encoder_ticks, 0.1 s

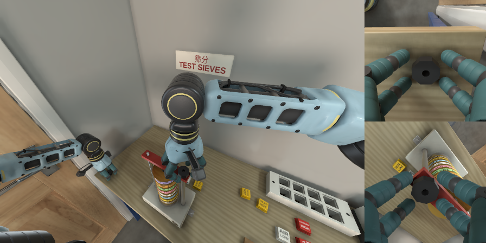R joints 113 6 -85 101 114 -92 -27, 317 68 288, -1 0 -100, -55 84 1, 26, tips 18 -21 131, 19 21 131, -19 21 131, -19 -21 131. L joints 103 93 -127 105 83 -66 -93, 361 471 15, 0 0 -100, 29 96 0, 33, tips 19 25 131, 19 -25 131, -19 -25 131, -19 25 131. Torso joints 687. Base. Camera 137 25 601, 77 20 -61, 25 -97 0
3329,2121,1081,3199,3342,997,1741,26,18,-21,131,19,21,131,-19,21,131,-19,-21,131,3216,3102,601,3243,2988,1291,994,33,19,25,131,19,-25,131,-19,-25,131,-19,25,131,687,0,0,2048

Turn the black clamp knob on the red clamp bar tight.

3287,2111,1115,3195,3306,957,1387,26,18,-21,131,19,21,131,-19,21,131,-19,-20,131,3215,3101,601,3243,2988,1292,994,34,19,25,131,19,-25,131,-19,-26,131,-19,25,131,688,0,0,2048
